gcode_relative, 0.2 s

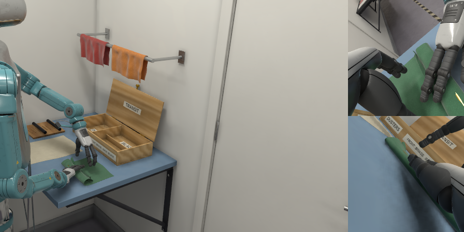R 316 26 762, 29 28 -91, 65 64 41, 30, tips 56 104 74, 26 143 97, 4 154 102. L 393 82 859, 0 1 -100, -31 95 1, 96, tips 15 10 124, 21 -102 126, 4 -104 125. Base. Camera -52 -1382 1675, 49 80 -36, 87 -49 9

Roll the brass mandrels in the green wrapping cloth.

T1 G91 G1 X4.2 Y1.1 Z-0.7 A0.0 B0.0 C0.0 S28.2
T1 M100 (index) 0.2 -0.6 1.1
T2 G91 G1 X0.0 Y0.0 Z0.0 A0.0 B0.0 C0.0 S95.9
